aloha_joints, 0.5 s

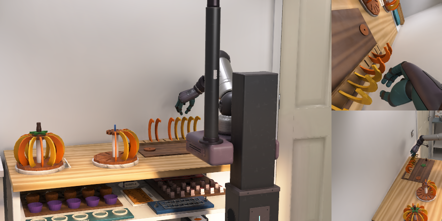R joints 14 64 -8 44 57 67 -137, 776 -78 165, 50 -1 -86, 2 100 0, 14, tips 14 32 125, 24 61 125, 6 61 125, -10 40 66, -21 39 59. Torso joints 771. Base. Camera -1805 968 637, 93 -34 -17, -34 -94 0
[0.247, 1.124, -0.135, 0.759, 0.991, 1.171, -2.393, 0.14, 0.014, 0.032, 0.125, 0.024, 0.061, 0.125, 0.006, 0.061, 0.125, -0.010, 0.040, 0.066, -0.021, 0.039, 0.059, 0.771, 0.000, 0.000, 0.000]

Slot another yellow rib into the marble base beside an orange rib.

[0.252, 1.147, -0.122, 0.781, 0.997, 1.140, -2.430, 0.15, 0.015, 0.032, 0.125, 0.024, 0.061, 0.125, 0.006, 0.062, 0.125, -0.010, 0.040, 0.066, -0.021, 0.039, 0.060, 0.771, 0.000, 0.000, 0.000]
